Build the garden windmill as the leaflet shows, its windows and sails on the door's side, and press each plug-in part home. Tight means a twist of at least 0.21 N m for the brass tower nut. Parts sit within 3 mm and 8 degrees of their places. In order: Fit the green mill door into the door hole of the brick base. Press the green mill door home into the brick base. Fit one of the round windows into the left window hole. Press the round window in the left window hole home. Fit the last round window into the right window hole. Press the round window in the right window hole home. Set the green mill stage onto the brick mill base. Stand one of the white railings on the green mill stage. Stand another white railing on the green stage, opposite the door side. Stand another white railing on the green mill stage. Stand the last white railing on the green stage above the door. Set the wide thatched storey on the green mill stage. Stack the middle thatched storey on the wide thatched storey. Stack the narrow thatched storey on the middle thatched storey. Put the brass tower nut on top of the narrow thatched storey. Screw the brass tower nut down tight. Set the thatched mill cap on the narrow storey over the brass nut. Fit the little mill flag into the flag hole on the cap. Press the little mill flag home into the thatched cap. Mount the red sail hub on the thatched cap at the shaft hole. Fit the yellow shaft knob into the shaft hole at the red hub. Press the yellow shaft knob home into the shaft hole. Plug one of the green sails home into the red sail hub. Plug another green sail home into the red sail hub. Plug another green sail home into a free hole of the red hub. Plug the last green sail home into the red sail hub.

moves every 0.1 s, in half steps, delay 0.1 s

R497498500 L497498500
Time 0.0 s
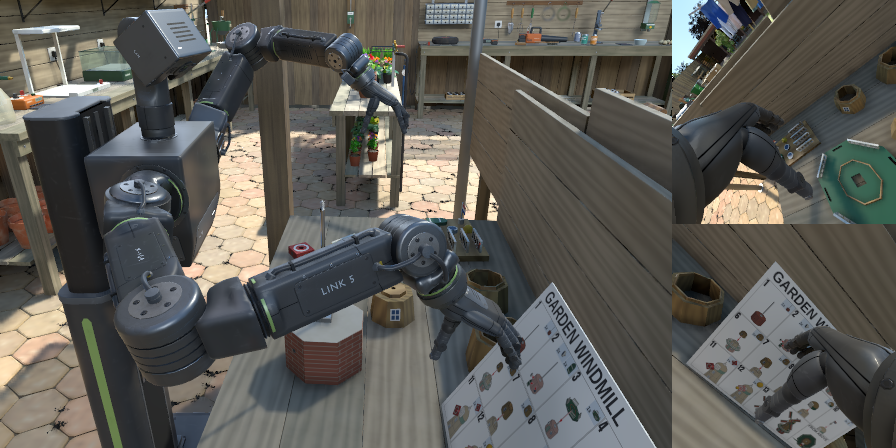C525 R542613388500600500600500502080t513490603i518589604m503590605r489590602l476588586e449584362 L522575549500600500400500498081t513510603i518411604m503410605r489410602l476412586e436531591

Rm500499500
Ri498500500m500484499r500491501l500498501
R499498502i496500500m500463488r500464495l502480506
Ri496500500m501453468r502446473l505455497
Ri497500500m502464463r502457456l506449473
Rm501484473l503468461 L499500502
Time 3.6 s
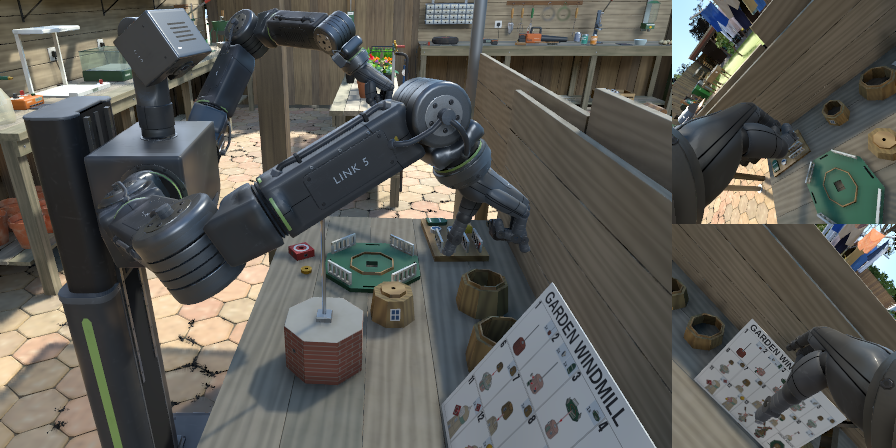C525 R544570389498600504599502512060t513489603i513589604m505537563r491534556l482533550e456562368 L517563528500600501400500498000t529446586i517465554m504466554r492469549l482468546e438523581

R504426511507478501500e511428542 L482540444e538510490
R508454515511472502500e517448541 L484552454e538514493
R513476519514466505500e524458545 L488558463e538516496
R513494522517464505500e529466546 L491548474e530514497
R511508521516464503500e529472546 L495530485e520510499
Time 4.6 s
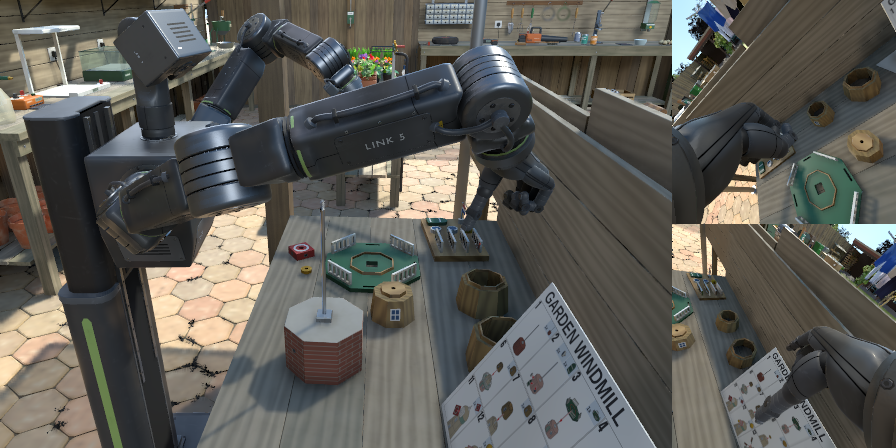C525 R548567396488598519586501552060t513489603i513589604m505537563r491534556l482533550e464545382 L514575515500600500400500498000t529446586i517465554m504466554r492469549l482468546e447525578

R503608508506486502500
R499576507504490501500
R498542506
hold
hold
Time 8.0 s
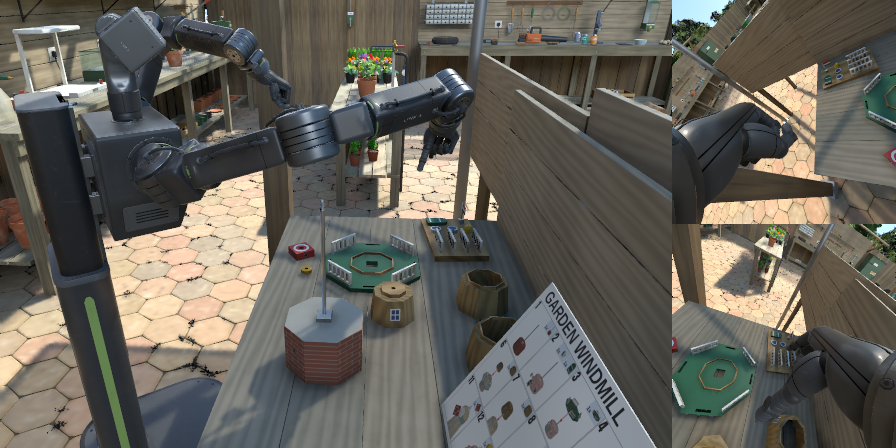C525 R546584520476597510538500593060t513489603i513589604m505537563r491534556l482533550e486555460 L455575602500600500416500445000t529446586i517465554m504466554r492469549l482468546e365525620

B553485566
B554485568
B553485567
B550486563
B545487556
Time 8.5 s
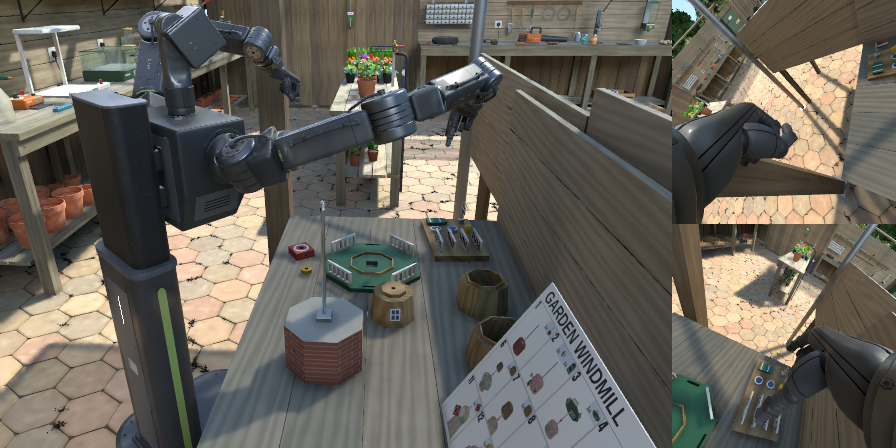C525 R567585572474596504514500599060t513489603i513589604m505537563r491534556l482533550e522554498 L458575630500600500432500427000t529446586i517465554m504466554r492469549l482468546e366525626

B537489547
B528492535
B517495522
hold
hold
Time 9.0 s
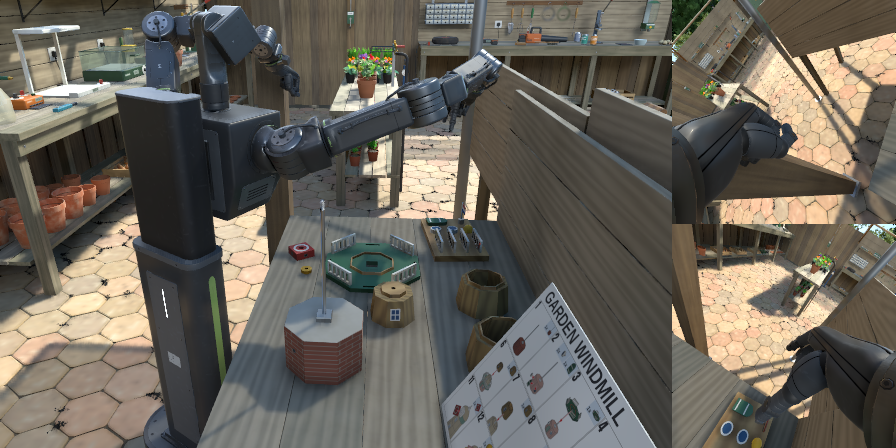C525 R573585608474596499499500600060t513489603i513589604m505537563r491534556l482533550e540554527 L457575648500600500444500417000t529446586i517465554m504466554r492469549l482468546e366525629

hold
hold
hold
hold
hold
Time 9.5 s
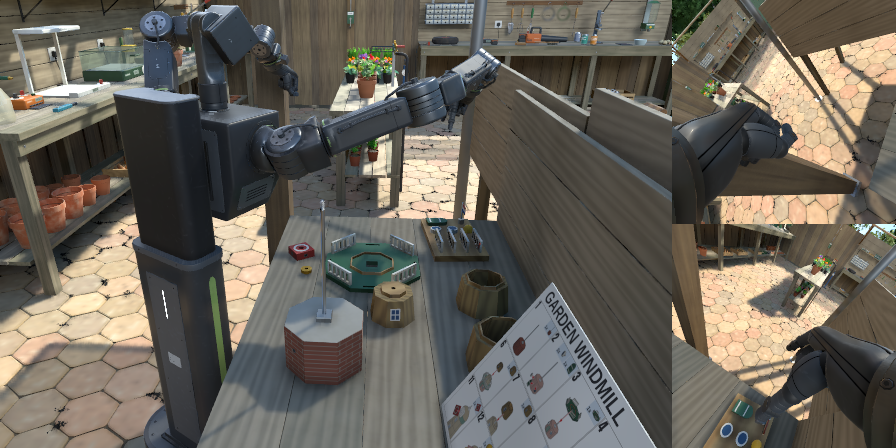C525 R573584607474597499499500600060t513489603i513589604m505537563r491534556l482533550e540555528 L456575648500600500444500417000t529446586i517465554m504466554r492469549l482468546e367525629

hold
hold
hold
hold
R497524500t500503501i500497501
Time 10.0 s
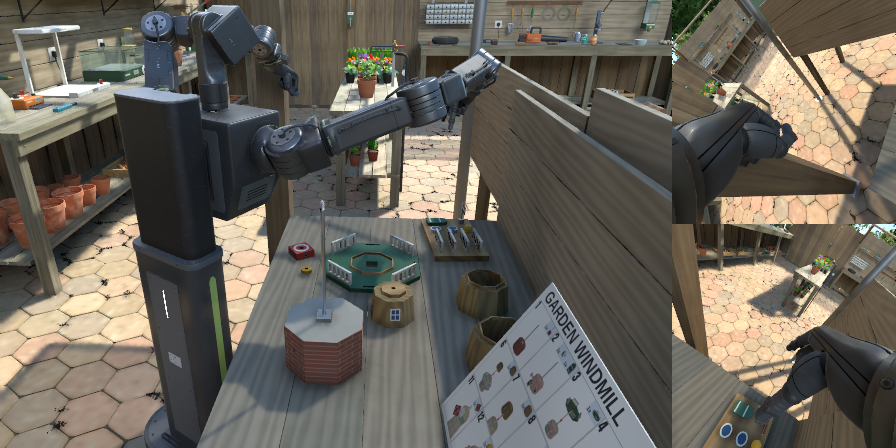C525 R573584607474597500499500600060t513489603i513589604m505537563r491534556l482533550e541555528 L456575648500600500444500417000t529446586i517465554m504466554r492469549l482468546e366525629

R497550497t500509501i500492501
R497584497t500511501i500489501
R498606499t500511500i500487500
R498618499t500511500i500488500
R498622499t500505500i500494500
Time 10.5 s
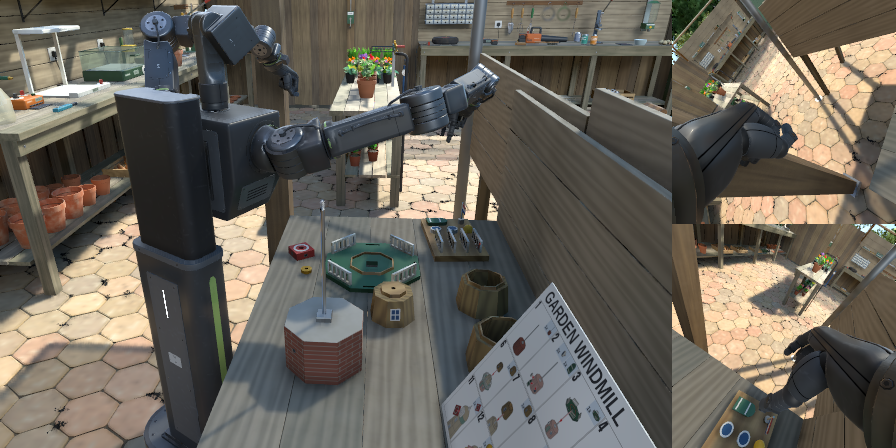C525 R573596608474597499499500600043t513501605i513577605m505537563r491534556l482533550e542560525 L456575648500600500444500417000t529446586i517465554m504466554r492469549l482468546e367525629

R497622500t500503500
R497622500t500512499i500489499m501500499r500500499
R497622500t500501500i500499500m501500500r500500499
R498624499t500507500i500492500
R498622499t500497500i500505500r500500501
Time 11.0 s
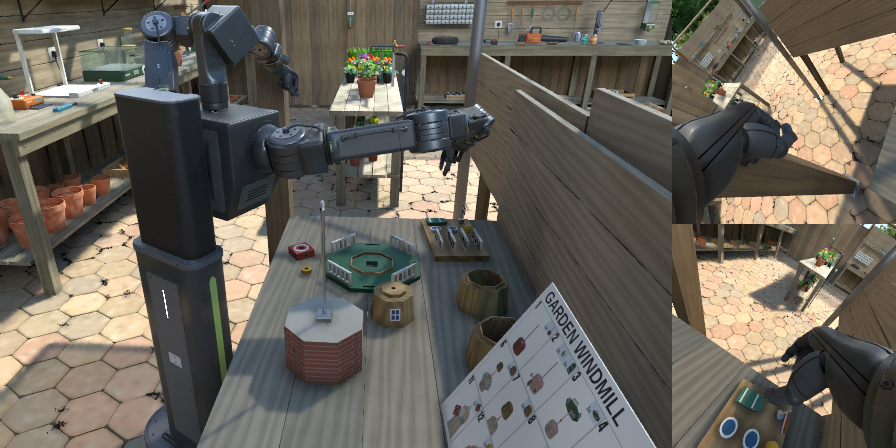C525 R573622608474596499499500600026t513512604i513565605m505537562r491534555l482533550e545571525 L456575648500600500444500417000t529446586i517465554m504466554r492469549l482468546e366525629

R498620499i500503500
R497604500
R498584499t500499500
R498552499
hold
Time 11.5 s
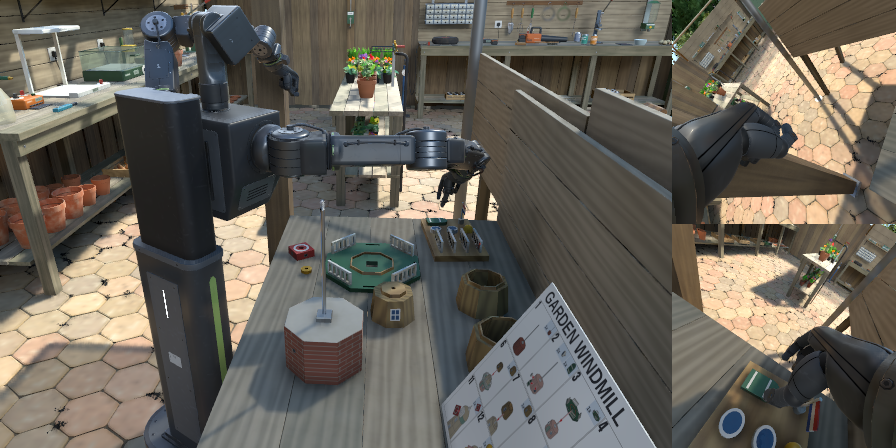C525 R573646608473596499499500600030t513510604i513569605m506537562r492534556l482533550e545583528 L456575648500600500444500417000t529446586i517465554m504466554r492469549l482468546e366525629

hold
hold
hold
R496516499
R494534500
R492546501
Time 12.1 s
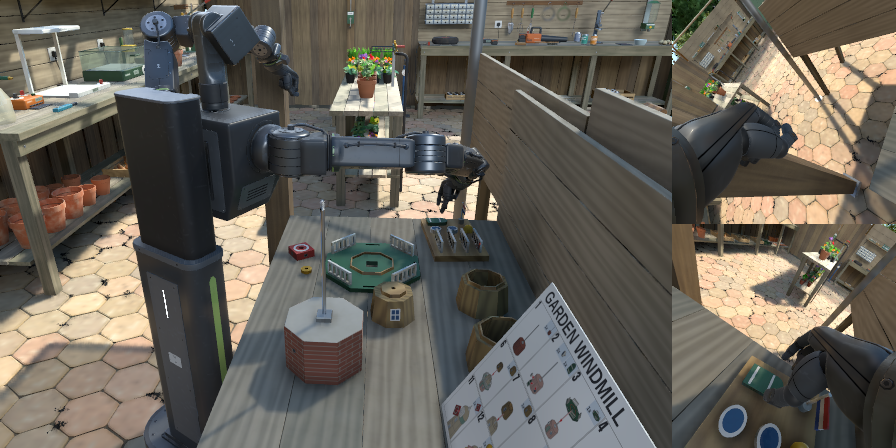C525 R573650608474597499499500600030t513510604i513569605m506537562r492534556l482533550e545585529 L456575648500600500444500417000t529446586i517465554m504466554r492469549l482468546e366525629

R493548499501500498500
R493546499e495536509
R493540499
R494526500
R496512499
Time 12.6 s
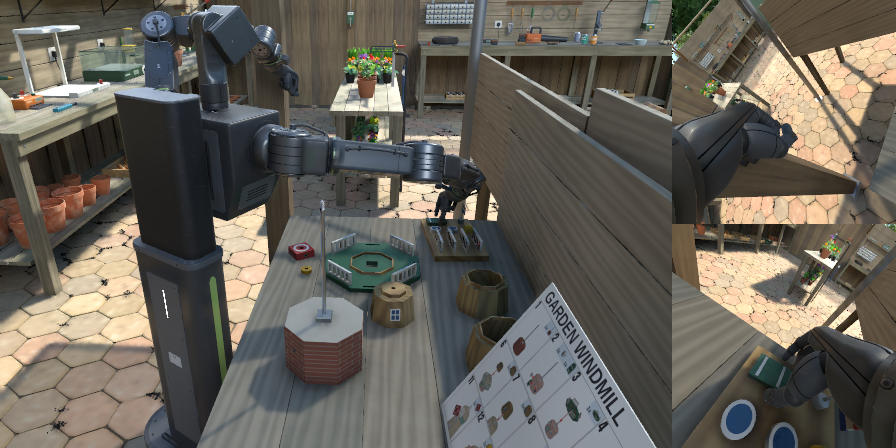C525 R572660608474597500499500600030t513510604i513569605m506537562r492534556l482533550e544591530 L456575648500600500444500417000t529446586i517465554m504466554r492469549l482468546e366525629

hold
hold
hold
R498502499
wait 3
Rt500506500i500494500
Rt500511500i500489500
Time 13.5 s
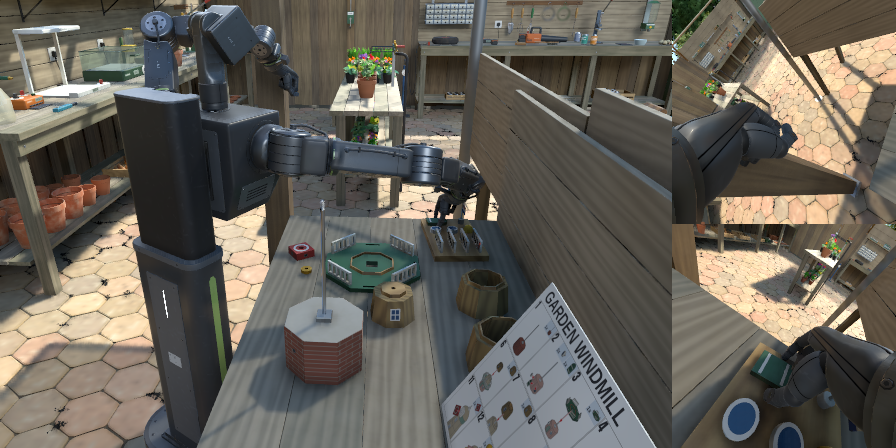C525 R572662608474597500499500600030t513510604i513569605m506537562r492534556l482533550e543592531 L456575648500600500444500417000t529446586i517465554m504466554r492469549l482468546e367525629

Rt500506500i500495500r500500499
Rt500514498i501490498m500500498r500500498l500500498
Rt501520496i502485496m500500497r500500497
R497502500i502485496l501500498
Rt501519496i502485496m500500497r500500498l501500498
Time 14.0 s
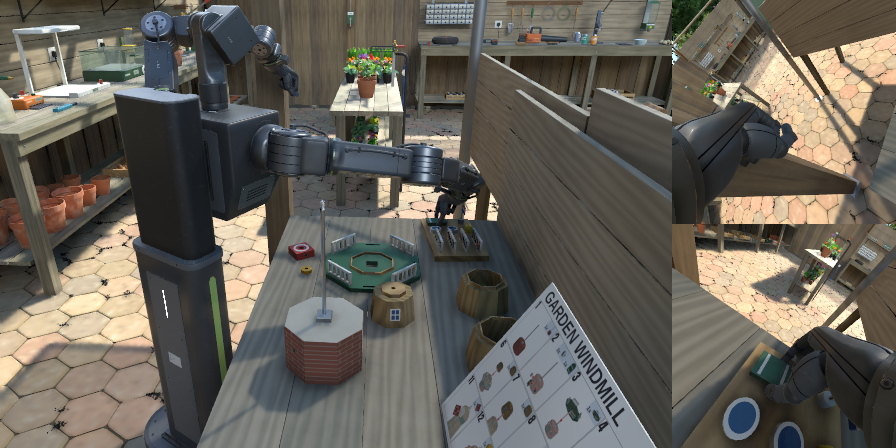C525 R572662608474597499499500600019t514516604i513560605m506537560r492533554l482533548e543592531 L456575648500600500444500417000t529446586i517465554m504466554r492469549l482468546e367525629

Ri501484496m500500497r500500498
Rr500500498l500500498
Rm500500497r500500498l500500498
hold
Rm500500497r500500498l500501498
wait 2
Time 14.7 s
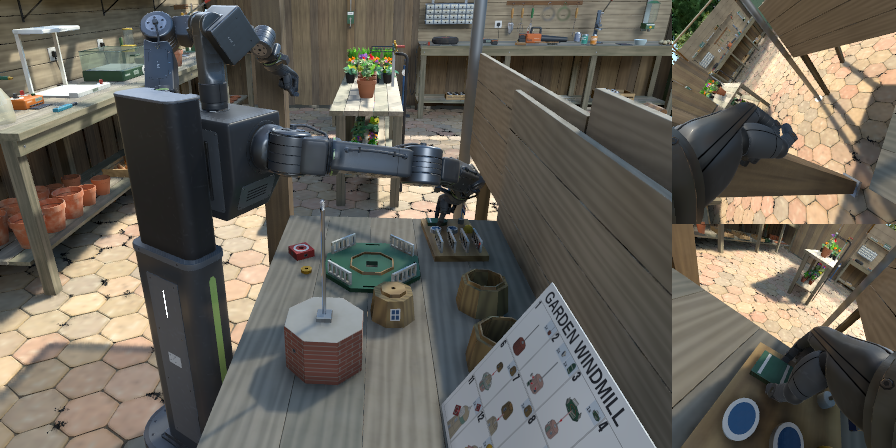C525 R572662608475597500499500600019t514516604i512560605m506537554r492533550l482534544e543592531 L456575648500600500444500417000t529446586i517465554m504466554r492469549l482468546e367525629

R496478499t500519496i503484496m500501499r500501498l500501499
R496454499
R492438501504498498500t500516497i503486497m500501499
R483438504505494497500t500509498i501491498r500501499
R468448509509490492500t500507499i500493499
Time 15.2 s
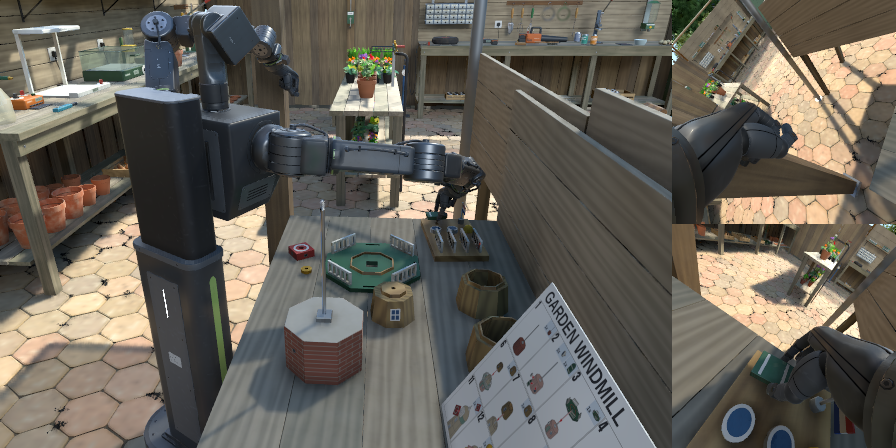C525 R571655608475597500498499600019t512517604i513560605m506538553r492534548l482535543e544589528 L456575648500600500444500417000t529446586i517465554m504466554r492469549l482468546e367525629

R454458516516484488500r500501500
R432464523524476481500t501508499r500501500
R411464531531468474500m500500501e503488466
R396464537538462469500e502490470
R389464539540460466500t501510498i501490498
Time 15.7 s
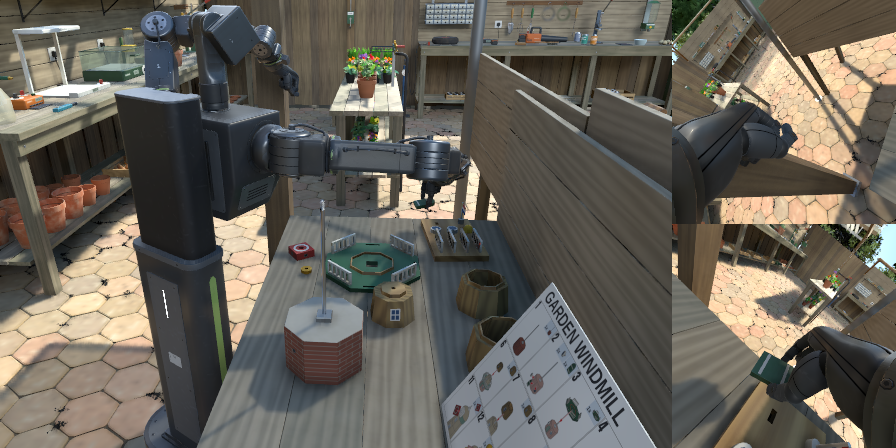C525 R560647613487598512482486597020t513517605i512561605m506538553r492535547l482535543e545586521 L456575648500600500444500417000t529446586i517465554m504466554r492469549l482468546e367525629

R386464539542458467500t501512498i502489498
R385464540542458467500t501514497i502487497m500500499
R387464542542458467500t501515497i502485496
R387464542542458467500t501517496i502483495
R387464542543458466500i502483495e500512516
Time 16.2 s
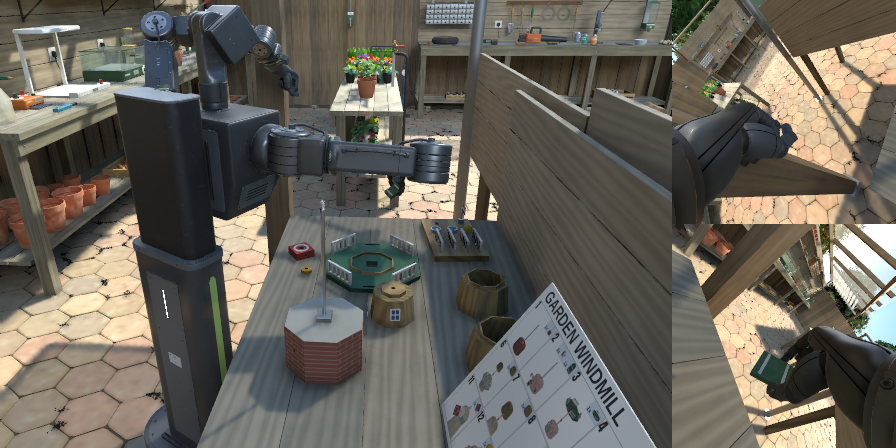C525 R537639623503592539449468580019t513517604i513560605m506538553r492536547l482535543e545586517 L456575648500600500444500417000t529446586i517465554m504466554r492469549l482468546e367525629

R386466539543458466500r499501499
R388466540542458465500t502518496
R388468540540458466500
R389468541540458466500
R389468541542458467500
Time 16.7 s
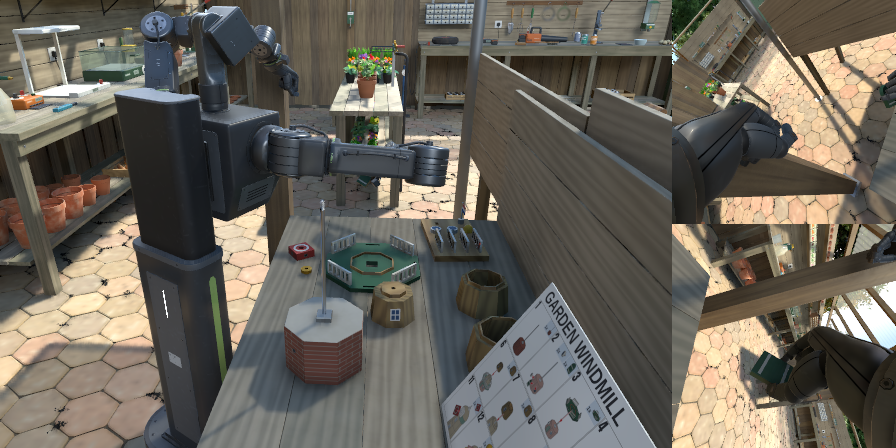C525 R514632632508575566420466549019t513517605i513560605m506538553r491536547l482535543e545589522 L456575648500600500444500417000t529446586i517465554m504466554r492469549l482468546e367525629

R389466541542458467500
R389466541542458467500e483540559
R391468540543458466500e479540564
R392468541543458466500
R394468542543458466500
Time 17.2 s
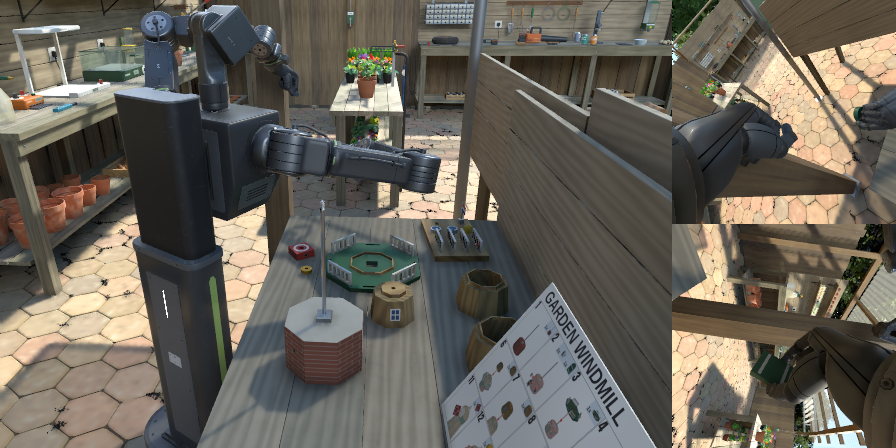C525 R492625642500550586403478513019t513517605i513560605m506538553r491536547l482535543e542596533 L456575648500600500444500417000t529446586i517465554m504466554r492469549l482468546e367525629

R395468541540460466500
R406472537536464471500
R423476531530472475500e470522559
R452484519519482485500e480512538
R475492507t501515497i502486497e490502521
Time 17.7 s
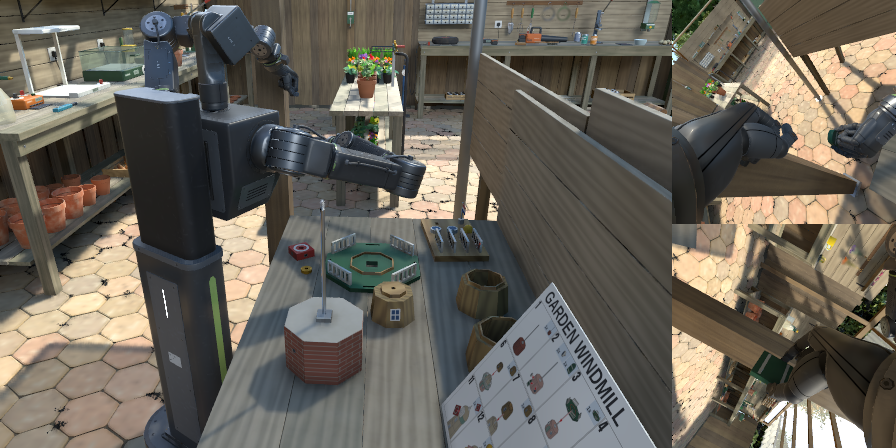C525 R472618651485528595401500484019t513517605i513560605m506538553r491536547l482535543e536604547 L456575648500600500444500417000t529446586i517465554m504466554r492469549l482468546e367525629

Rt500510498i501492498e496504505
Rt500508499i501494499
Ri501493499
Rm500500501r500500501
B499501498
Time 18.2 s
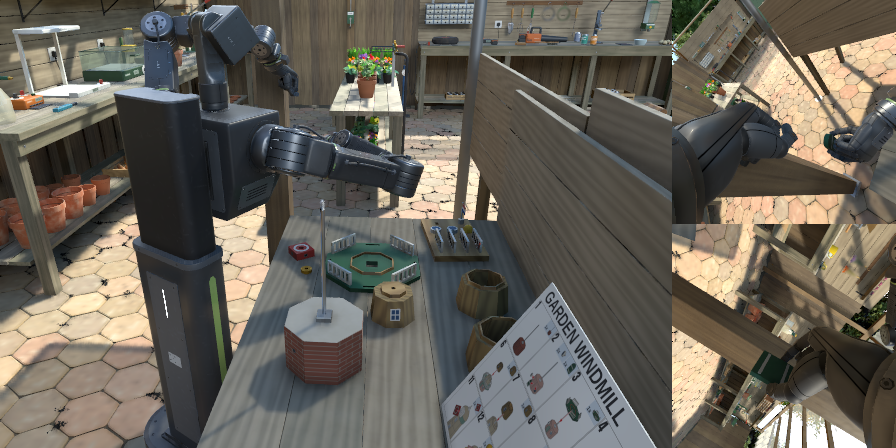C525 R470618652483526595402503482020t513517605i513561605m506538553r491536547l482535543e534605550 L456575648500600500444500417000t529446586i517465554m504466554r492469549l482468546e367525629

B494504491
B488508480
B482513468
B476517459
B471521450
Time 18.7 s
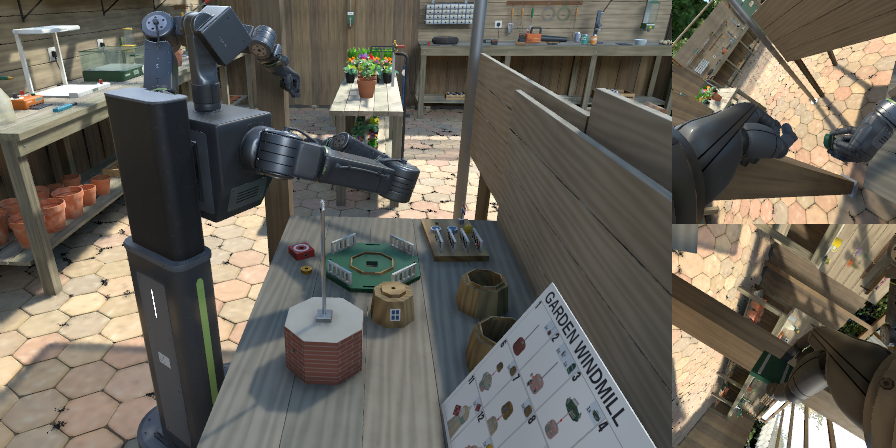C525 R472618645490526596401503489020t513517605i513561605m506538553r491536548l482535543e530605541 L458575643500600500438500421000t529446586i517465554m504466554r492469549l482468546e366525630

B466525441
B463528434
B459531428
B457533424
R497498500 B455535420
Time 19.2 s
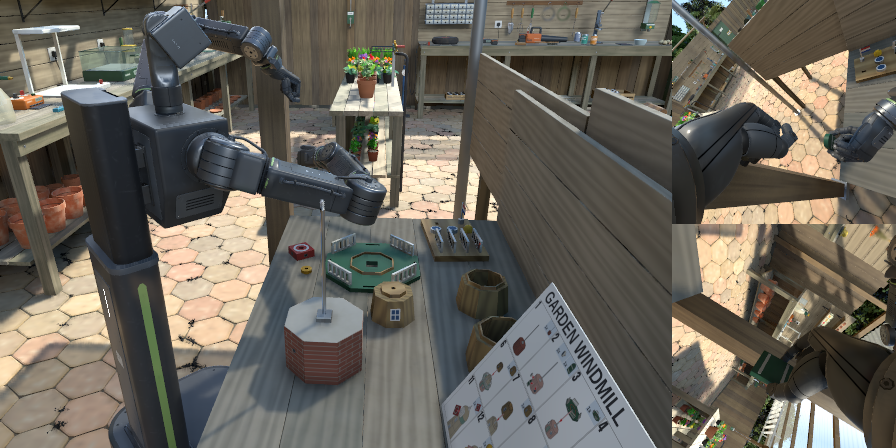C525 R473618622513526596401503512020t513517605i513561605m506538553r491536548l482535543e507605509 L459575623500600500422500438000t529446586i517465554m504466554r492469549l482468546e367525632

B454536418
B454536418
B455535419
B456534422
B458532425
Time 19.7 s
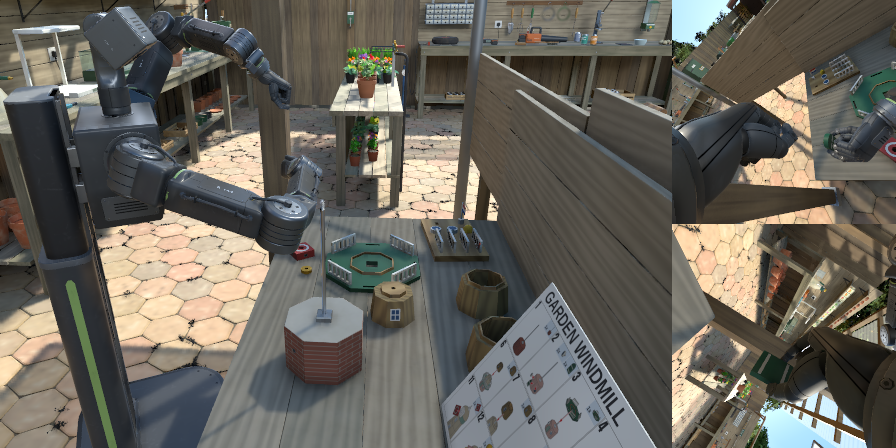C525 R467618594540526588409503541020t513517605i513561605m506538553r491536548l482535543e467605476 L453575599500600500407500464000t529446586i517465554m504466554r492469549l482468546e369525634

B461530431
B465527438
B469523446
B474519454
B479515464
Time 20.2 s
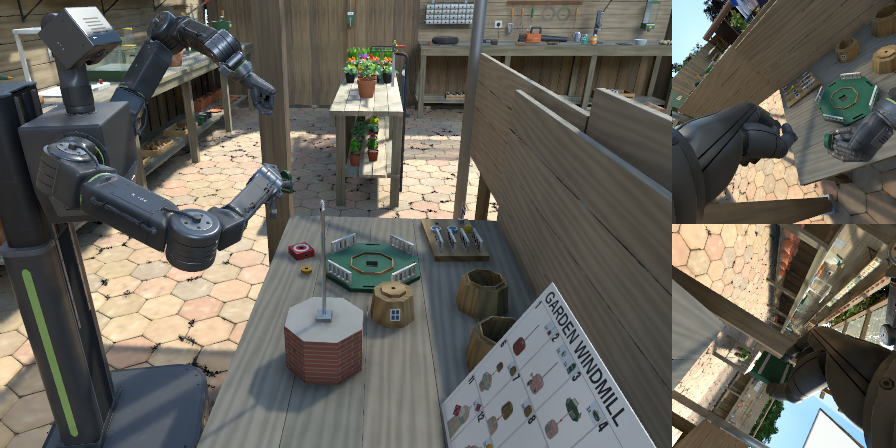C525 R457618574560526576421503561020t513517605i513561605m506538553r491536548l482535543e427605459 L445575582500600500401500486000t529446586i517465554m504466554r492469549l482468546e371525636

B485510475
B492506485
B498502493
B502501492
B505501484
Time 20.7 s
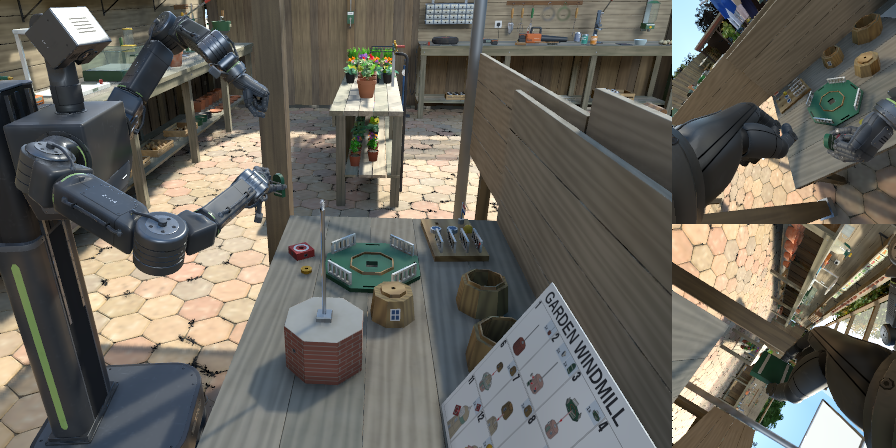C525 R453618569565526572425503566020t513517605i513561605m506538553r491536548l482535543e413605455 L442575578500600500400500493000t529446586i517465554m504466554r492469549l482468546e372525636

B508502472
B510503461
B512504451
B515504443
B518504436
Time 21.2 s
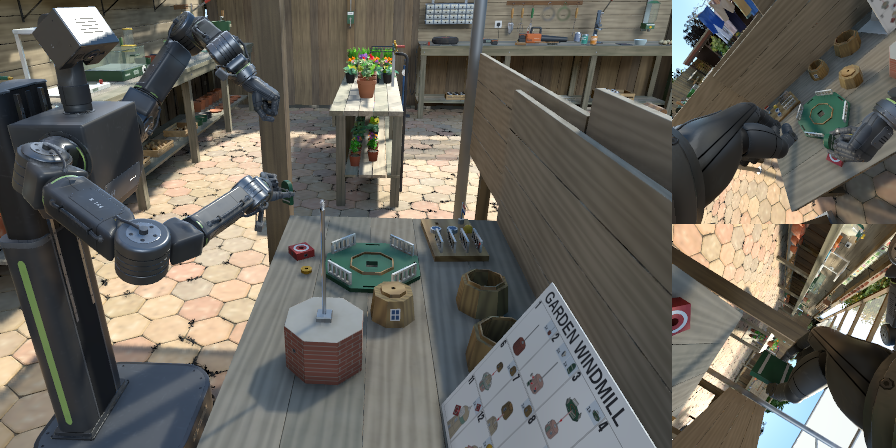C525 R461618553574526562435503576020t513517605i513561605m506538553r491536548l482535543e407605447 L451575563500600500400500506000t529446586i517465554m504466554r492469549l482468546e387525632

Rt501508499 B519505430
B520506425
B521506421
B522505419
B522505418
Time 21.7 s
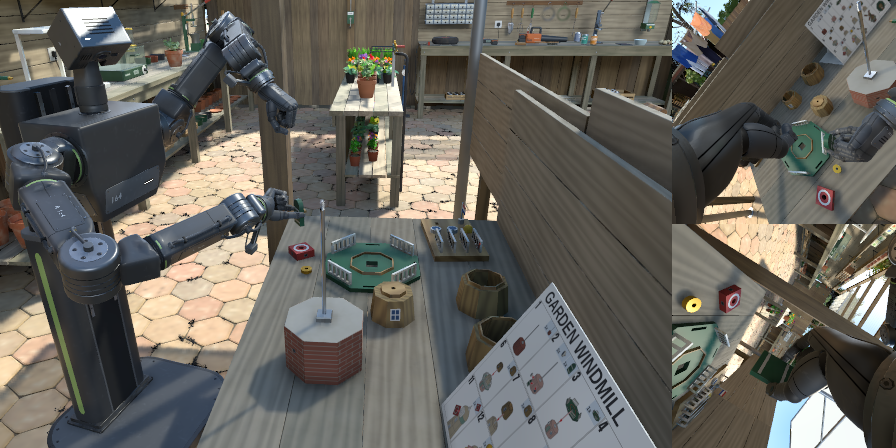C525 R471618520588526540457503590020t513517605i513561605m506538553r491536548l482535543e391605432 L464575532500600500406500533000t529446586i517465554m504466554r492469549l482468546e419525616

B522505418
B522505420
B521505424
B519505429
B517505435
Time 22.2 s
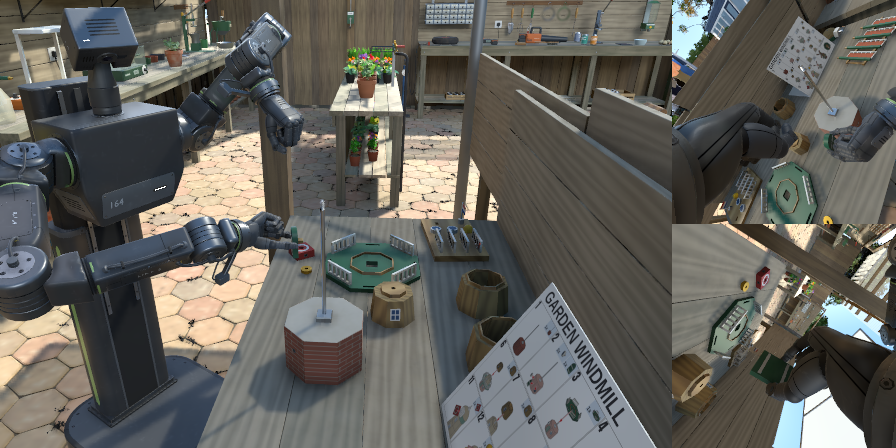C525 R470618481596526513485503599020t513517605i513561605m506538553r491536548l482535543e368605421 L467575495500600500419500559000t529446586i517465554m504466554r492469549l482468546e449525588

B516504442
B514504450
B511503460
B508503470
B505502480
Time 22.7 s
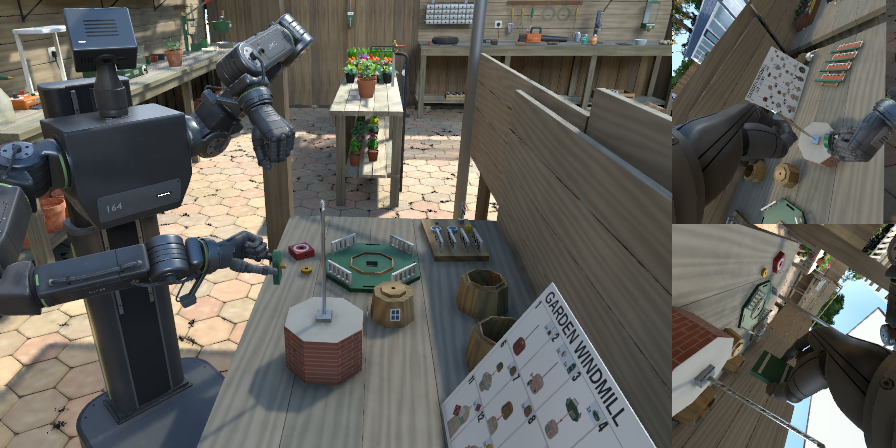C525 R464618457596526495504503600020t513517605i513561605m506538553r491536548l482535543e351605417 L464575472500600500431500573000t529446586i517465554m504466554r492469549l482468546e464525565

B502501490
hold
hold
hold
hold
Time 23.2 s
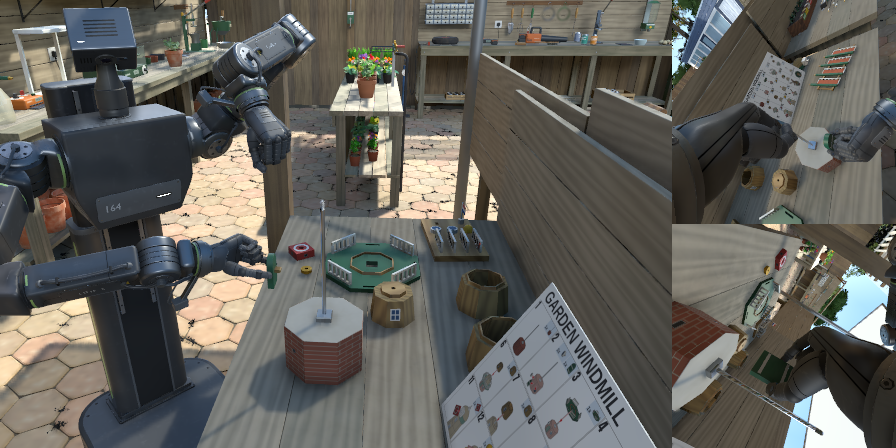C525 R463618455596526493507503600020t513517605i513561605m506538553r491536548l482535543e348605417 L463575469500600500433500575000t529446586i517465554m504466554r492469549l482468546e466525560

R483516517 L498526511500504500500
R468534533 L496556526500508500500
R456552544 L498590536500514500500
R457564542 L502612537500516500500
R467570532e478534510 L511626530500518500500e543554511
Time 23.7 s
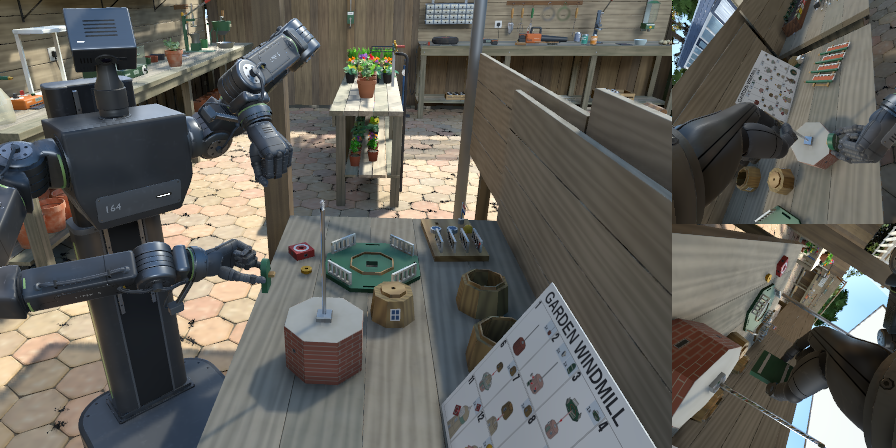C525 R458624459596526493507503600020t513517605i513561605m506538553r491536548l482535543e345606417 L463585473500600500437500578000t529446586i517465554m504466554r492469549l482468546e469528563

R477578520500500500500 L520632520500518500500e547560501
R490580505 L529632507500518500500e546564487
R502586494 L538630493500516500500e544564474
R515594476 L546626481500514500500
R526600464 L552622471500512500500
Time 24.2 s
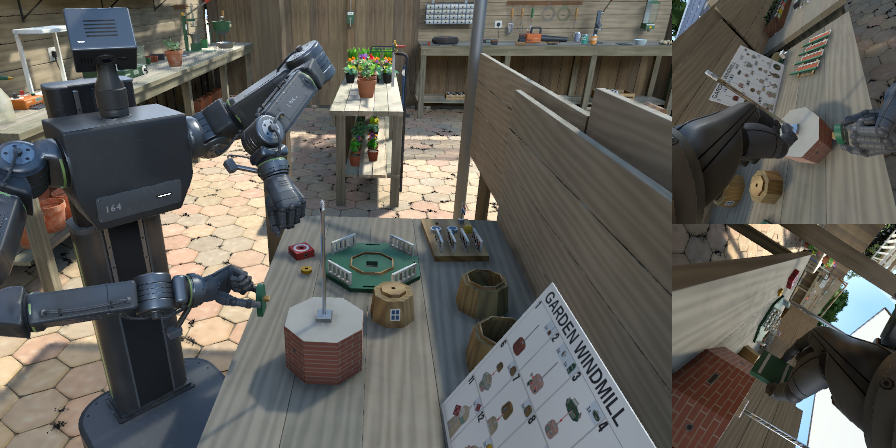C525 R455641461596526493507503600020t513517605i513561605m506538553r491536548l482535543e341616421 L468612474500600500447500585000t529446586i517465554m504466554r492469549l482468546e478539562

R530594460500502500500t501508498i501491498 L557618465498512499500
R527580466t501510498i501489498 L558614461498510499500
R518550476t501512497i501487497m500500499r500500499 L554600465498510499500
R508526488t501514497i502486497 L543580472498508499500
Rt500512497i501488497 L527548481
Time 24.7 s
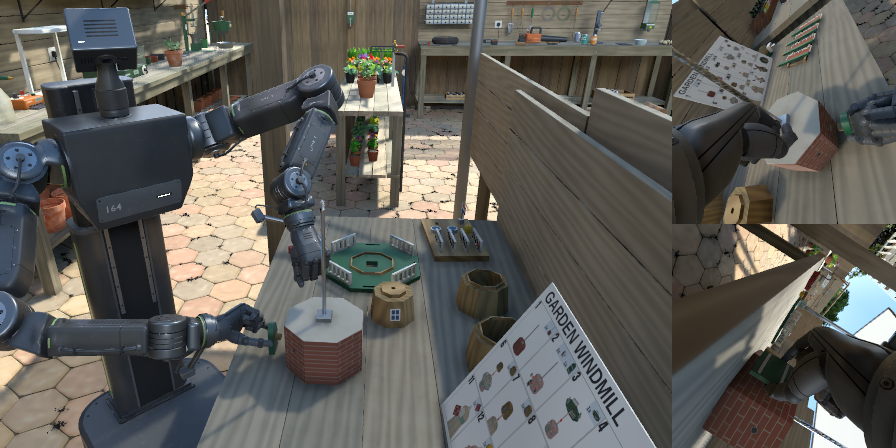C525 R461657455596526493507503600019t514517604i513561605m506538553r491536547l482535543e345631432 L480636467500600501455499589000t529446586i517465554m504466554r492469549l482468546e484552552

Rt500507499i501493499 L514522491
hold
Rm500500501
hold
hold
hold
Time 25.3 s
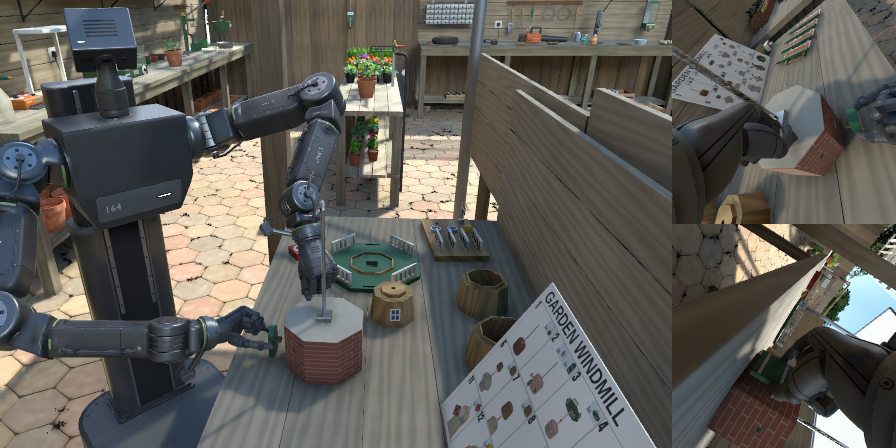C525 R461658454596526492508503600020t514517604i513561605m506538553r491536547l482535543e345632433 L483641465500600500456500590000t529446586i517465554m504466554r492469549l482468546e485556549

L497498500
R498498499 L496496499
hold
hold
R497498500
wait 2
R504496501501500498500 L497512500
R511496499 L497524500
R511496499 L499532502
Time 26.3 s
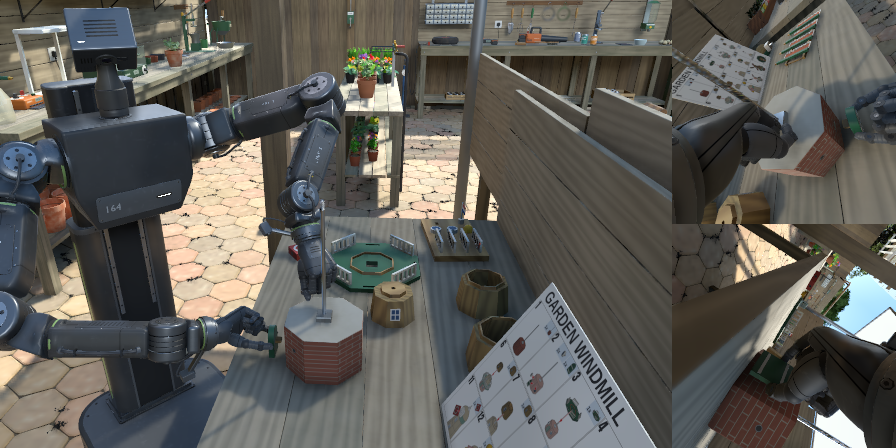C525 R461658454596526492508503600020t514517604i513561605m506538554r491536547l482535543e345632433 L482641465500600500456500590000t529446586i517465554m504466554r492469549l482468546e485556549

R508496499 L499532502
R506498500 L499528502
R506498500 L497524500
R507498501 L499516502
R511500499 Lt500501502
